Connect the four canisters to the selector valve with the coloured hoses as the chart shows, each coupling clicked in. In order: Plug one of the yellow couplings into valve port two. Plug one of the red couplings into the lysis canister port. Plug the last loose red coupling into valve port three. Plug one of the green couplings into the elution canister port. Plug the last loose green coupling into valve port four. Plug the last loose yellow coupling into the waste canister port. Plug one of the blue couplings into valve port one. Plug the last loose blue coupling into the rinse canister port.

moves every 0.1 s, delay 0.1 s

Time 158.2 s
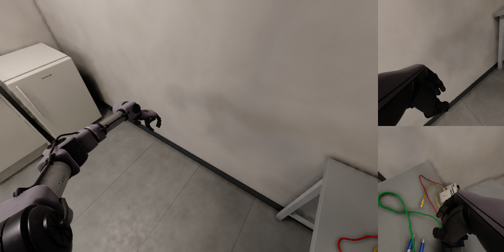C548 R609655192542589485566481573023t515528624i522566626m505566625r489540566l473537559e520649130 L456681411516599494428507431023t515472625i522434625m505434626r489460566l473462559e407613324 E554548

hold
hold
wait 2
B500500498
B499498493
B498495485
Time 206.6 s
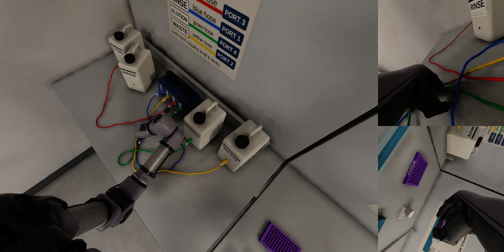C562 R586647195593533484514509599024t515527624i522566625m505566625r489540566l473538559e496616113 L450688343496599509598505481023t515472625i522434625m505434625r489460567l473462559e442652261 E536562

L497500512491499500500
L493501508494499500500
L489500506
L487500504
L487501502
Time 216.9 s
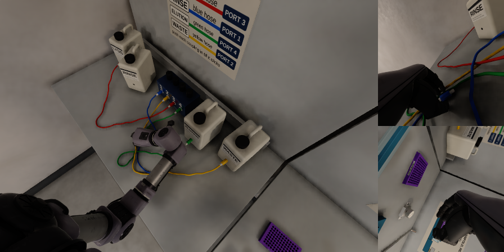C562 R586647195593533484514509599024t515527624i522566625m505566625r489540566l473538559e496616113 L446687332476596513593526473023t515472624i522434625m505434625r489460566l473462559e443653247 E536562

hold
L500500500
hold
L501500499500501496500
L502501497501504492500
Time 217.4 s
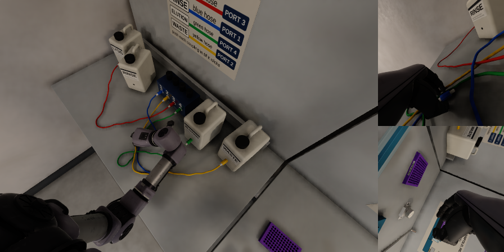C562 R586647195593533484514509599024t515527624i522566625m505566625r489540566l473538559e496616113 L446687332479597513593524472023t515472624i522434625m505434625r489460566l473462559e443653247 E536562

L502501495502506489500
L504502494502507488500
L506502494501505490500i500501500
L507503494500503493500
L506503495500502496500
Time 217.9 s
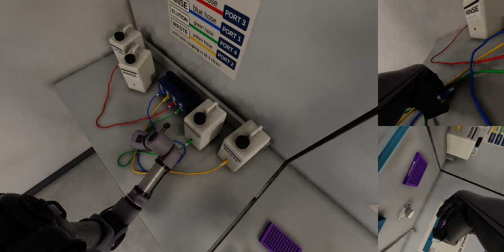C562 R586647195593533484514509599024t515527624i522566625m505566625r489540566l473538559e496616113 L449687330498599517593508464025t515472624i522433626m505433625r489460566l473462559e438654240 E536562

Lm500502501
Lm500502501
Li500501500m500501500
hold
L501500501500503500500
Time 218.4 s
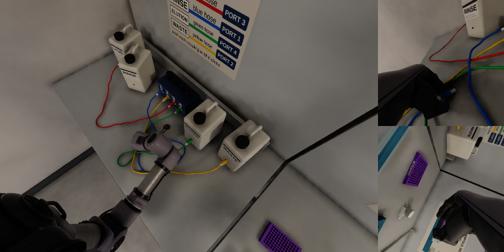C562 R586647195593533484514509599024t515527624i522566625m505566625r489540566l473538559e496616113 L450688329499599517593507463023t515472624i522435625m505435625r489460566l473462559e438654239 E536562

L501500504500507500500i500499500
L500500504500506499500m500499500
L499501502
hold
hold
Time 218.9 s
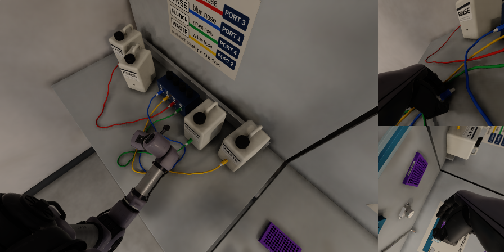C562 R586647195593533484514509599024t515527624i522566625m505566625r489540566l473538559e496616113 L450688330501599517590506457024t515472624i522434625m505434625r489460566l473462559e436654239 E536562

L506499502501501501500
L510499503501502501500
L508500502i500501500
hold
hold
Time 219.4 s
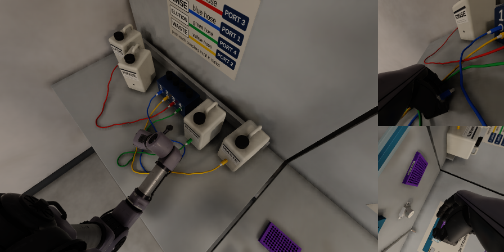C562 R586647195593533484514509599024t515527624i522566625m505566625r489540566l473538559e496616113 L453688331501598517589507455024t515472624i522434626m505434625r489460566l473462559e439654239 E536562

hold
L500501500t500499500i500502500m500502500
L500502500t500496500i499506500m500505500
Lm500505500
L500501499t500496500i499506500m500505500
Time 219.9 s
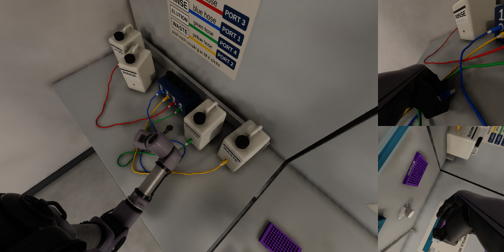C562 R586647195593533484514509599024t515527624i522566625m505566625r489540566l473538559e496616113 L453688331501598517589507455017t515470624i522438626m505438625r489460566l473462559e439654239 E536562

Lt500496500i499506499m500505500
Li499507499m500505500
Lt500501500i500501500m500505500
L500502500t501487496i499507497m500506497r500500499l500500499
Lt503472489i499514494m500512493r500500497l500500497
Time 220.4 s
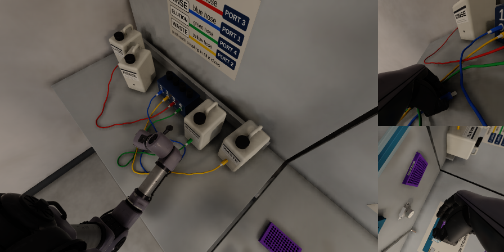C562 R586647195593533484514509599024t515527624i522566625m505566625r489540566l473538559e496616113 L453688331501598518589507455011t515469624i521443625m505443626r489460566l473462559e439654239 E536562

Lt505462481i498519491m500516490
Lt505463482r500500497l500500498
Li498520491m500516491r500500497l500500498
Lt505464482m500517491r500500497l500500498
Lt505463482i498521491r500500497l500500498
